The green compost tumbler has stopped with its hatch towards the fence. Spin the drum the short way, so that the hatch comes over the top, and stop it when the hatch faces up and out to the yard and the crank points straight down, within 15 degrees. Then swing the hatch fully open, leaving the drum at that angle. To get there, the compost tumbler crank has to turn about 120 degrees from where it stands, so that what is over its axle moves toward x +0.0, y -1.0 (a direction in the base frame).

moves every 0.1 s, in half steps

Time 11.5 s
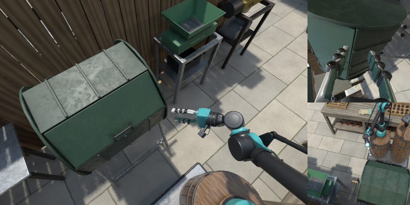C562 R521679323416545532531587460046

R430458431497494504500
R423462435
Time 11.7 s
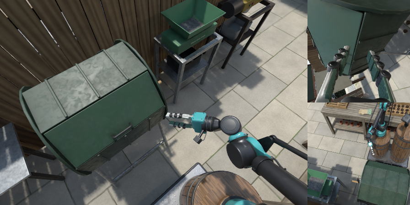C562 R514674316416544530531586460042

R419468440499498503500
R413472446
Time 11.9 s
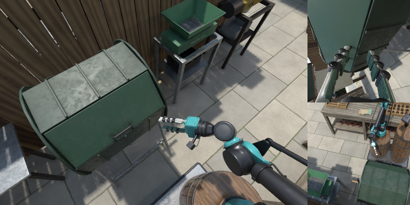C562 R505671309415544530531586460042

R408476453
R404482459
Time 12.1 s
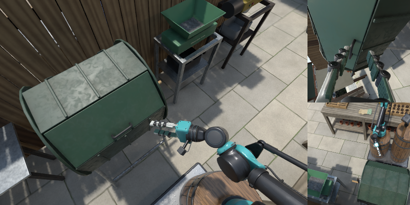C562 R495668304415544530531586460042

R400490469
R408500483
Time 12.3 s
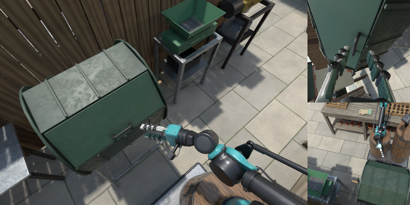C562 R484667300415544530531586460042

R426508495
R451508502
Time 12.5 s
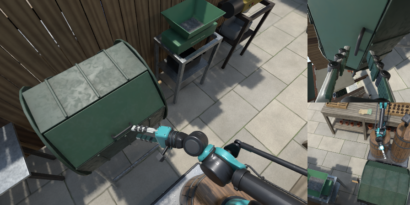C562 R478668300415544530531586460042

R478504501
hold
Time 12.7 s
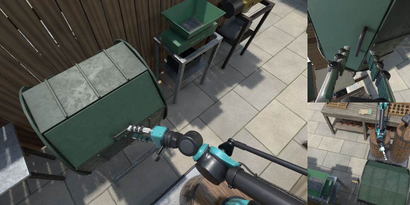C562 R473669300415544529530586460042

hold
hold
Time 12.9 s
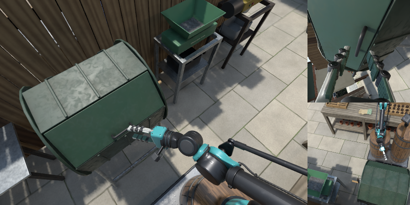C562 R473669300415543529530587460042

hold
hold
R500500500
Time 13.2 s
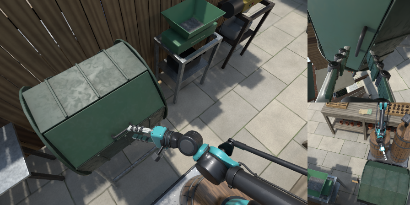C562 R473669300415543529530587460042

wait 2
R500498500
hold
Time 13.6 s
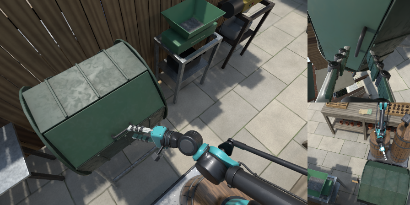C562 R473669300415543529530587460042

R497500499500500500494
R481506504
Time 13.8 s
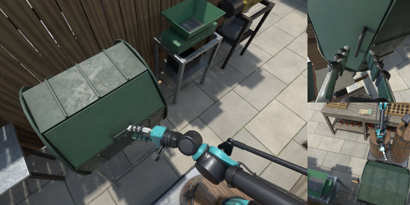C562 R473669300415543529530587460042

R465512511500500500490
R453518515
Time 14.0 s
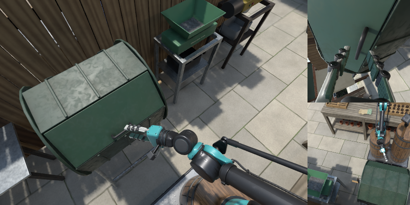C562 R468671302415543529530587460039

R451522516500500500488
R457520513
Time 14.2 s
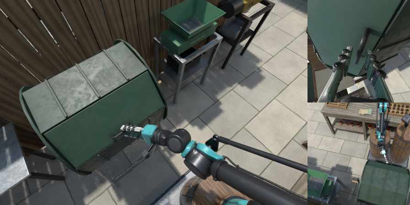C562 R462674304415543529530587460030

R469514510
R484506504
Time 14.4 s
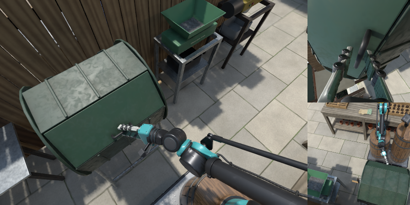C562 R460675305415543529530587460030

hold
hold
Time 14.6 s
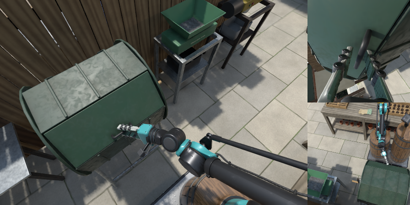C562 R459675305415543529530587460030

R501496497500500500470
hold
hold
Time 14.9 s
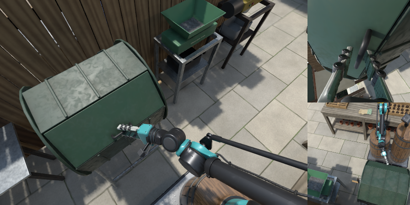C562 R459675305415543529530586460030

hold
hold
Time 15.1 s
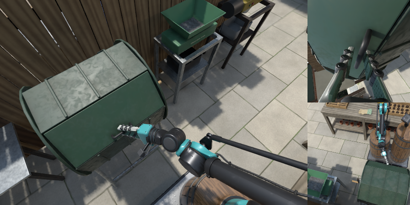C562 R459675305415543529530586460018

hold
hold
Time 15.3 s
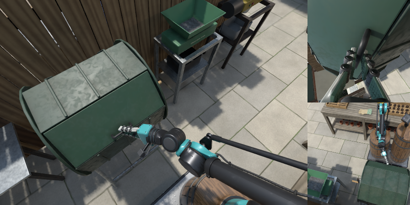C562 R459676305415543529530586460011

hold
R502494499
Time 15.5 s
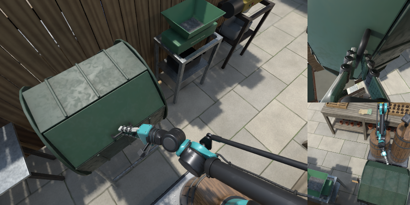C562 R459676305415543529530586460011

R507482492
R515466482
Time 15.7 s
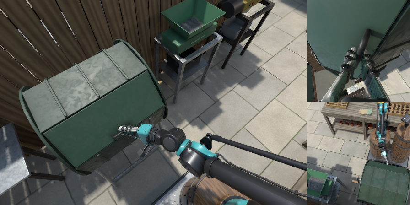C562 R459675305415544529531586459011

R523444471
R530422463
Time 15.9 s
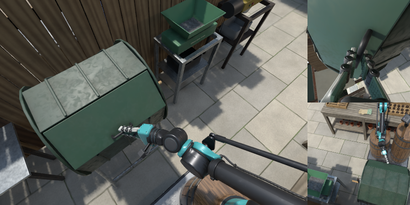C562 R461669302415544529531586459011

R525412468
R521408472
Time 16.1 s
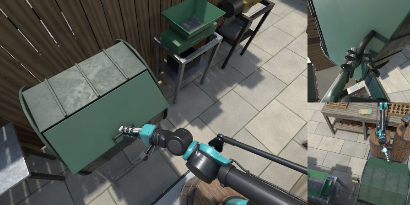C562 R463663300415544530531586459011

R514404481
R509402488
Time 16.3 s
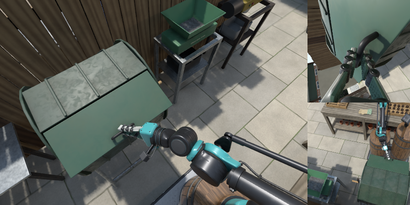C562 R465651297416545530531586458011

R503400496
R496400505
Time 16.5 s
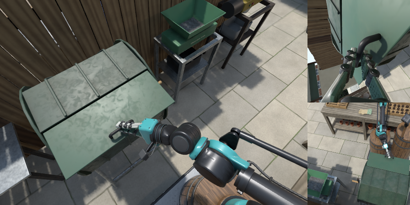C562 R465643297416545530531586458011

R489404513504496503500
R486414517
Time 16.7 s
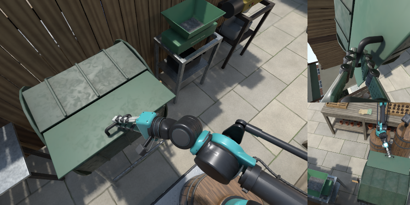C562 R463630299416545530531586459011

R486432517
R491452512
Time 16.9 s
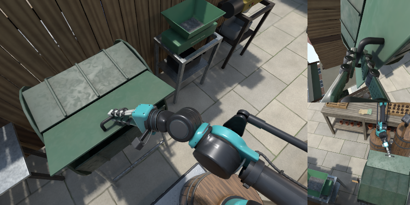C562 R462624302416545530531586459011

R496472505
R502484499
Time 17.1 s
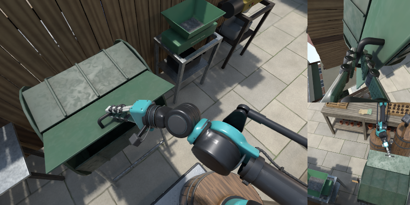C562 R461621303415544530530586459011

hold
hold
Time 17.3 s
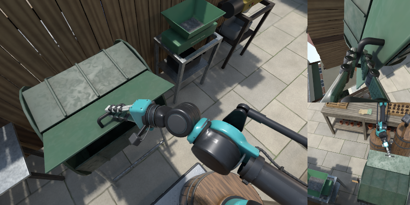C562 R461621303415544530530586459011

R506494494503498501513
hold
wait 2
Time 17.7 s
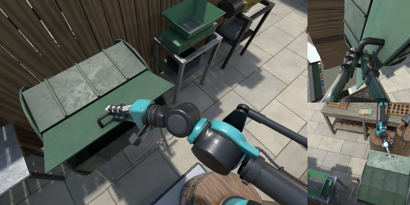C562 R461621303415544530530586459011

hold
R501498497
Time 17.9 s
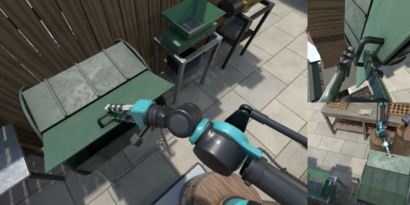C562 R461620303415543530530587460024

R503496496
R520484487
